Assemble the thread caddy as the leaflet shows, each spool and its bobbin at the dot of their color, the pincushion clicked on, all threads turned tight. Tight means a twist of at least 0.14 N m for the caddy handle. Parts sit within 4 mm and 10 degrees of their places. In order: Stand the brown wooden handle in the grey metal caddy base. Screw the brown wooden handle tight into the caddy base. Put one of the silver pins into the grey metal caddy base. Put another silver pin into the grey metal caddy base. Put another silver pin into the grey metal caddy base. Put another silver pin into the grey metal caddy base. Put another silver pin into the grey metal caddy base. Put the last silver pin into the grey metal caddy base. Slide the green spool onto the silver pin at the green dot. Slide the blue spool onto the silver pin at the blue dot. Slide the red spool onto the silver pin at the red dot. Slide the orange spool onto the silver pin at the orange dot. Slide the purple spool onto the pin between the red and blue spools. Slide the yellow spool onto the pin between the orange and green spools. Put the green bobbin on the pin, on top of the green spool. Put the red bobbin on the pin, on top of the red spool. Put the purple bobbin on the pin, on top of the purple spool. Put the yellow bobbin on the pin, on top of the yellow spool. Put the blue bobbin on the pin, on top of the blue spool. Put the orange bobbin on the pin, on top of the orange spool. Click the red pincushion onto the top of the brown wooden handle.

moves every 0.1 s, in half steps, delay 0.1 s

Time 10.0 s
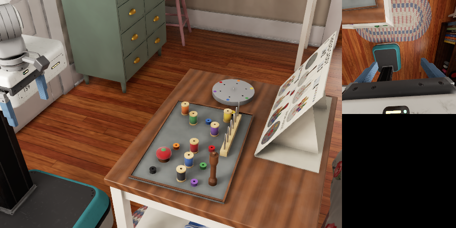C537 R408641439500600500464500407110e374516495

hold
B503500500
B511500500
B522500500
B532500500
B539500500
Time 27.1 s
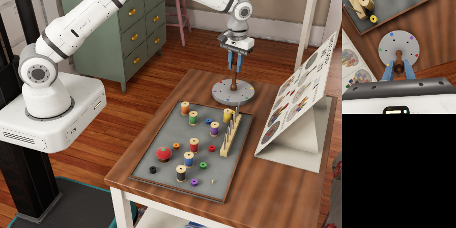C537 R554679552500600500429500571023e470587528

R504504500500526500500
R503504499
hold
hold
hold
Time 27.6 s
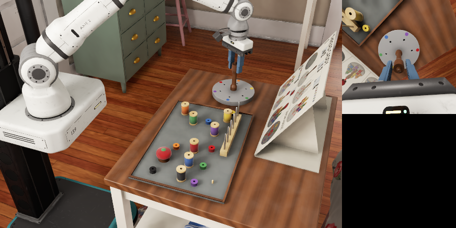C537 R554679552500600500445500583033e470587528

hold
R502502496500456500500
R501502498502412501500
R501502498502388501500
R501502498500388500500
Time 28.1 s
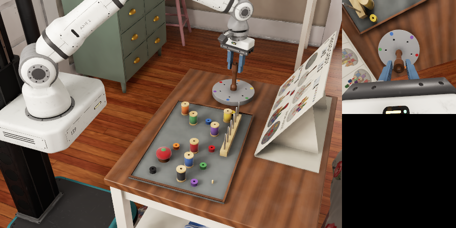C537 R554679552500600500417500556033e470587528

R502502496500386500500
R501502498500386500500
R502502496502388501500
R499500497502388501500
R499500497500386500500
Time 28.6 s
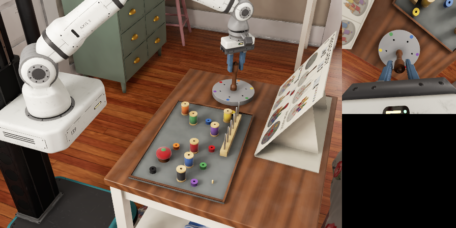C537 R554679552500600500408500460033e470588528

R501502498500386500500
R501502498500388500500
R502502496500388500500
R502502496500386500500
R501502498502386501500
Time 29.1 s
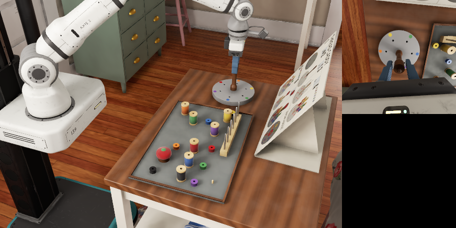C537 R554679552500600500485500401033e470587529

R501502498501388503500
R501502498500388500500
R501502498500386500500
R501502498500386500500
R502502496500388500500
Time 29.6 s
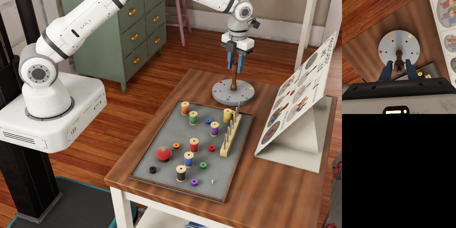C537 R554679552500600500569500428033e470588529

R501502498502388501500
R501500498502388501500
R502502496500386500500
R502502496501386498500
R499502497500386500500
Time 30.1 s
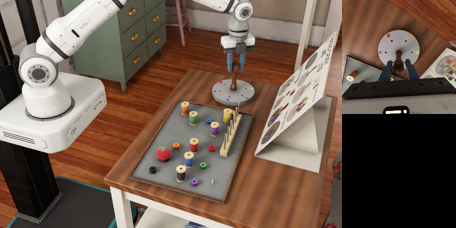C537 R554680552500600499596500530033e470588529

R499500497500388500500
R501502498502388501500
R501502498502388501500
R501502498500394500500
R501500498500432500500
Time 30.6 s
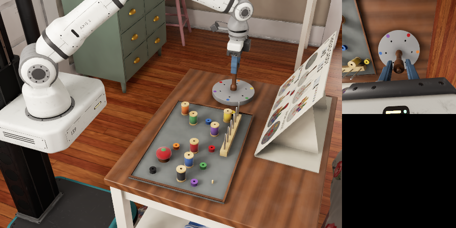C537 R554680552500600500527500596033e470587528

R501500498500472500500
hold
R501502498500500500481
hold
hold
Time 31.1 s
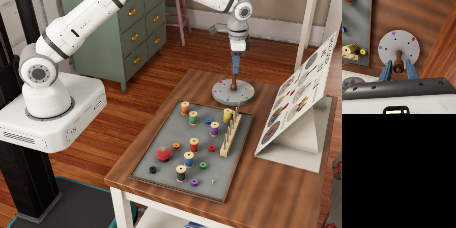C537 R554679552500600499506500600033e470587529

hold
hold
hold
hold
hold
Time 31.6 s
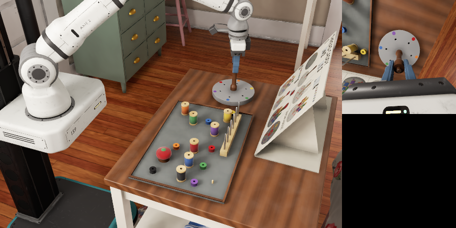C537 R554679552500600499506501600024e470587529

R501502498502544501500
R501502498502590501500
R501502498500612500500
R501502498500612500500
R501502498500614500500
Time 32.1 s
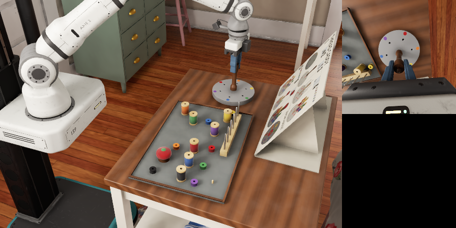C537 R554679552500600500553500585024e470587529

R501502498500614500500
R501502498500612500500
R501502498500612500500
R501502498500614500500
R501502498500614500500
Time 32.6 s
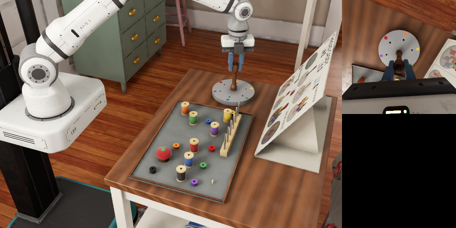C537 R554679552500600500600500501024e470587528

R501502498500614500500
R501502498498612499500
R501502498497612501500
R501502498499614502500
R501502498500614500500
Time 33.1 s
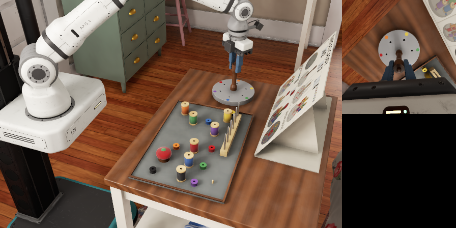C537 R554679552500600500545500411024e470587528

R501502498500612500500
R503502499500612500500
R503502499500614500500
R501502498500614500500
R501502498500614500500
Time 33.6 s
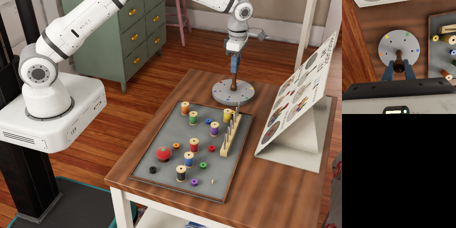C537 R554679552500600500457500410024e470588528

R501502498499612502500
R501502498499612502500
R501502498499614502500
R501502498499614502500
R501502498499614502500
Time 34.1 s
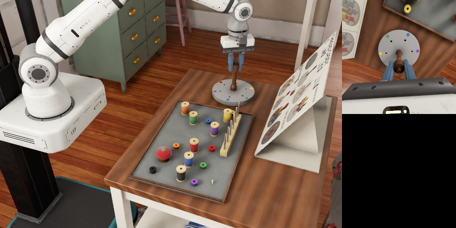C537 R554680552500600500401500488024e470587528

R501502498499612502500
R501502498499612502500
R501502498499606502510
R501502498500570500509
hold
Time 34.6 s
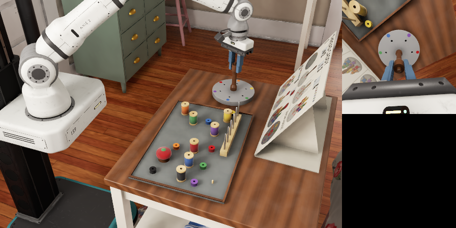C537 R554680552501600500441500581024e470587528

hold
hold
hold
R501502498499456502500
R501502498500410500500
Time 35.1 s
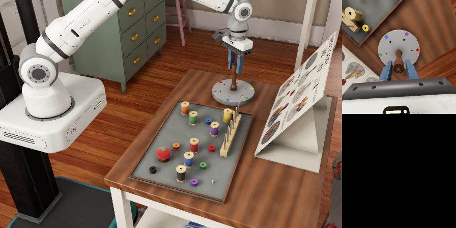C537 R554680552501600500443500582033e470587528

R501502498502388501500
R500500496502388501500
R502502496500388500500
R501502498500386500500
R501502498500386500500
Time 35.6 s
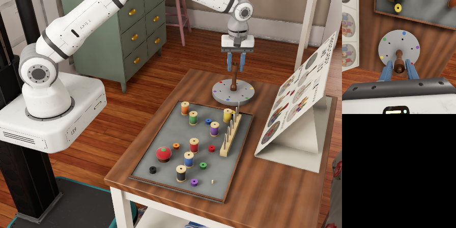C537 R554680552500600500400500509033e470587528

R501502498502388501500
R501502498502388501500
R501502498500386500500
R500502496500386500500
R500502496500388500500
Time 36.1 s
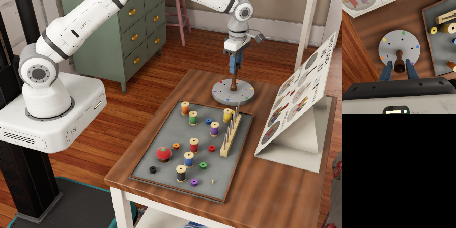C537 R554680552500600500440500420033e470588528

R502500496500388500500
R501500498500386500500
R501502498500386500500
R501502498500388500500
R501502498500388500500
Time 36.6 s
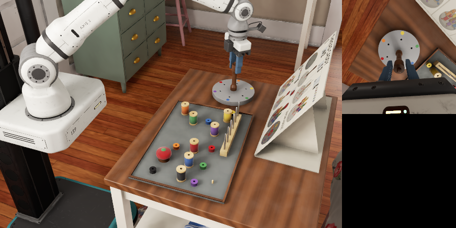C537 R554680552500600500544500410033e470588529

R501502498500386500500
R501502498500386500500
R501502498500388500500
R501502498500388500500
R502500496500386500500
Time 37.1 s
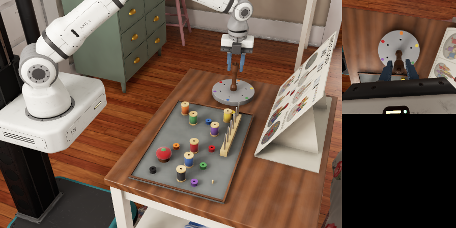C537 R554680552501600500599499489033e470587529

R502500496500386500500
R501502498502388501500
R501502498502388501500
R501502498500388500500
R502502496500386500500
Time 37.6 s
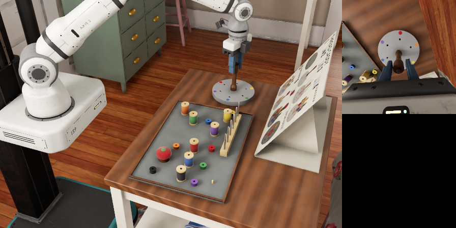C537 R554680552500600500562500578033e470587528

R501502498500394500500
R502502496500432500500
R499500497500472500500
hold
R501502498502500501481
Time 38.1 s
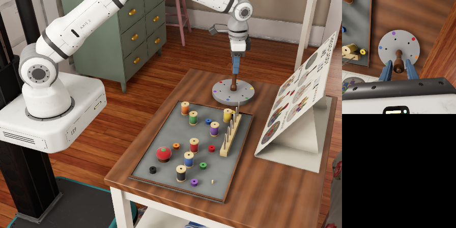C537 R554680552500600500506500600033e470587529

hold
hold
hold
hold
hold
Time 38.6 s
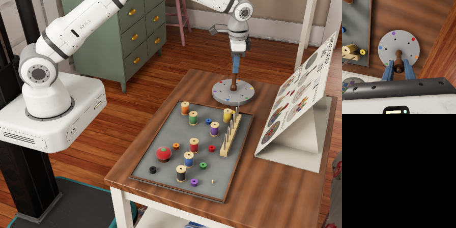C537 R554680552500600500506500600024e470588528

R501502498500546500500
R501502498500590500500
R501502498500612500500
R501502498500612500500
R501502498498612499500
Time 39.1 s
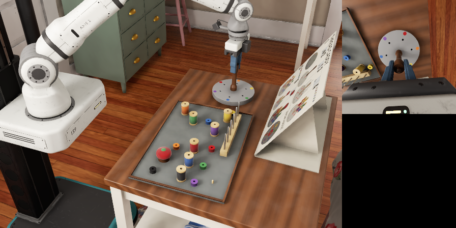C537 R554680552500600500562500579024e470587528

R501502498499612502500
R501502498499614502500
R501502498499614502500
R501502498499614502500
R501502498499612502500
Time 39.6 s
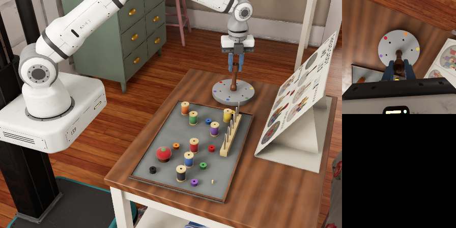C537 R554680552500600500600500490024e470587528

R501502498499612502500
R501502498499614502500
R503502499499614502500
R503502499499614502500
R503502499500612500500
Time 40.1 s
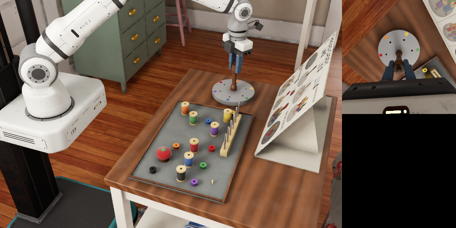C537 R554680552500600500554500416024e470588529

R503502499500612500500
R503502499500614500500
R503502499500614500500
R503502499500614500500
R503502499500612500500
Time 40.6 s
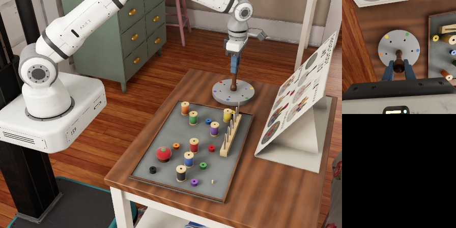C537 R554680552500600500448500414024e470588529

R503502499500612500500
R501502498500614500500
R501502498500614500500
R501502498500614500500
R501502498500612500500
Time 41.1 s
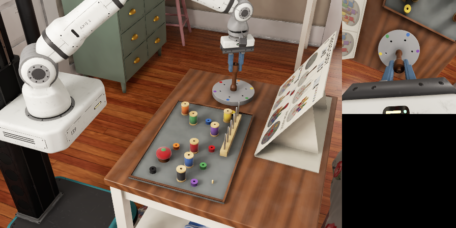C537 R554680552500600500400500498024e470587528

R501502498500612500500
R501502498500614500500
R501502498500606500510
R501502498500568500500
R501502498500528500500
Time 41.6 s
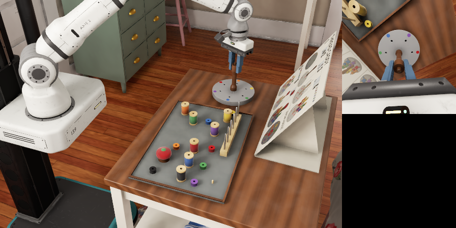C537 R554680552501600500441500581027e470587528

hold
hold
hold
R502500496500454500500
R502500496502410501500
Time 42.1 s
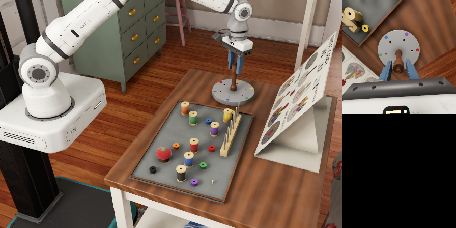C537 R554680552501600500444500583034e470587529

R501502498502388501500
R501502498500388500500
R501502498500386500500
R501502498500386500500
R500502496500388500500
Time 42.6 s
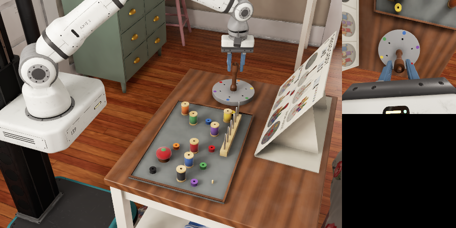C537 R554680552500600500400500498034e470588528

R499502497500388500500
R501500498500386500500
R501502498501386503500
R501502498501388503500
R502502496500388500500
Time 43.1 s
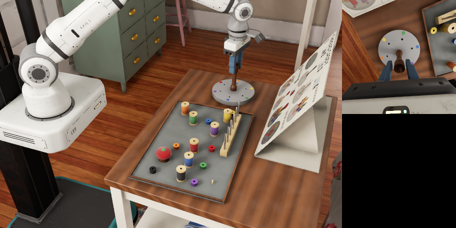C537 R554680552499600500448500415034e470588529

R502502496501386498500
R501502498500386500500
R501502498500388500500
R501502498500388500500
R499500497502386501500
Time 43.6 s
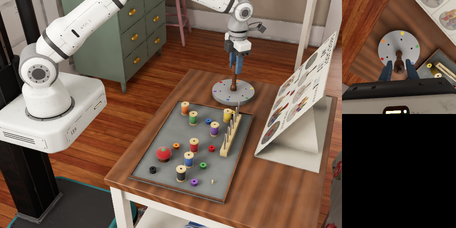C537 R554680552500600500535500406034e470588529

R501500498500386500500
R502502496500388500500
R501502498500388500500
R502502496500388500500
R501502498500386500500
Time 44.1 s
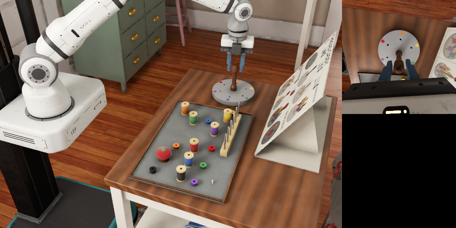C537 R554680552500600500599500489034e470588529

R501502498500386500500
R501502498502386501500
R501502498502388501500
R502502496500388500500
R501500498500388500500
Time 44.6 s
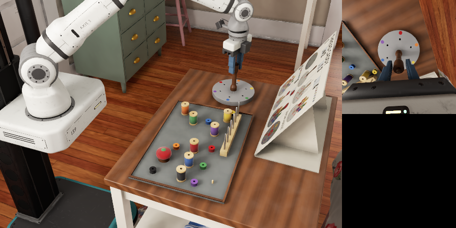C537 R554680552500600500562500578034e470588528

R501500498500394500500
R501502498500432500500
R501502498500472500500
hold
R502502496502500501480
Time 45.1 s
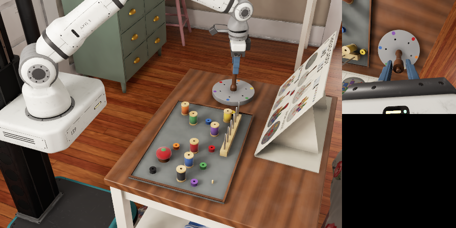C537 R554680552500600500506500600034e470588529

R500502496
hold
hold
hold
hold
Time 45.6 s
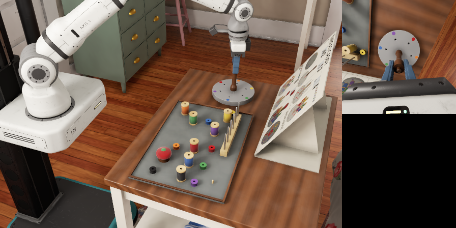C537 R554680552500600500506500600024e470588528

hold
hold
R501502498500544500500
R501502498500590500500
R501502498500612500500
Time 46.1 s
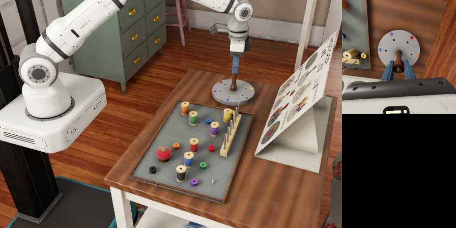C537 R554680552500600500526500597024e470588528

R501502498498612499500
R501502498498612499500
R501502498500614500500
R501502498500614500500
R501502498500614500500
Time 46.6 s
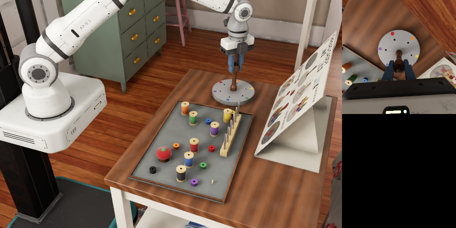C537 R554680552500600500595500530024e470587528

R501502498500612500500
R503502499499612502500
R503502499499614502500
R503502499500614500500
R503502499500614500500
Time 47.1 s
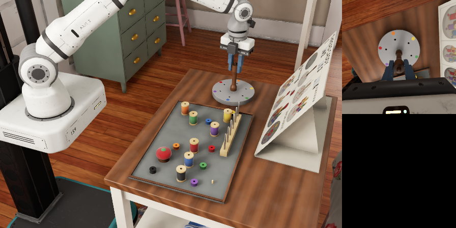C537 R554680552500600500576500435024e470588529

R503502499500612500500
R503502499500612500500
R503502499500614500500
R503502499500614500500
R503502499500614500500
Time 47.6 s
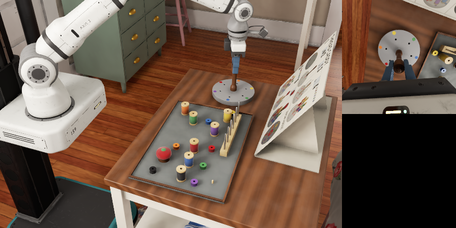C537 R554680552500600500486500401024e470588529

R503502499500612500500
R503502499500612500500
R503502499500614500500
R502502496500614500500
R502502496500612500500
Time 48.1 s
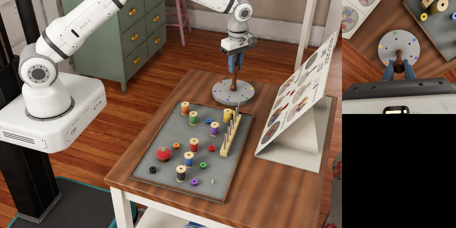C537 R554680552500600500409500459024e470588529

R502502496500612500500
R501502498500614500500
R501502498499614502500
R501502498499614502500
R501502498500606500510
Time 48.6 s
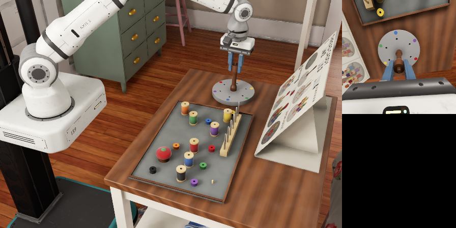C537 R554680552500600500417500555024e470588528

R501502498500568500500
hold
R501500498500504500500
hold
hold
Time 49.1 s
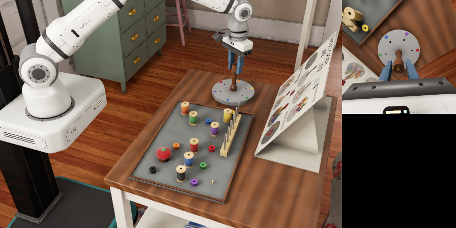C537 R554680552501600500445500584034e470588529

hold
R502502496502458501500
R502502496502416501500
R501502498500394500500
R501502498500392500500
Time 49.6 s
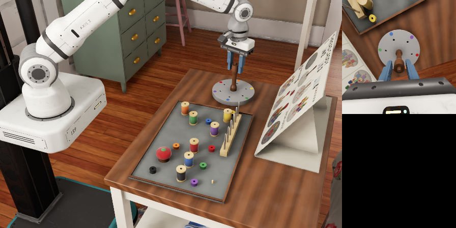C537 R554680552500600501418500557034e470588528

R499502497500392500500
R500502496500392500500
R501502498500392500500
R501502498502392501500
R501502498502392501500
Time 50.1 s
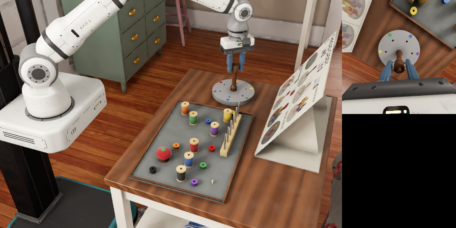C537 R554680552500600500406500465034e470588528

R502502496500394500500
R501500498500394500500
R501502498500392500500
R501502498500392500500
R501502498500392500500
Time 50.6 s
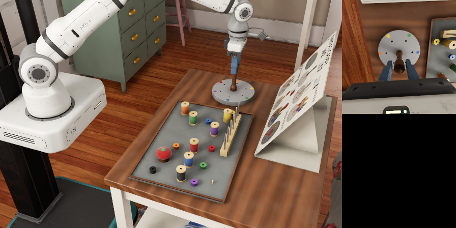C537 R554680552500600500474500403034e470588528

R501500498500392500500
R502502496500392500500
R502502496500392500500
R499502497499394502500
R499502497499394502500
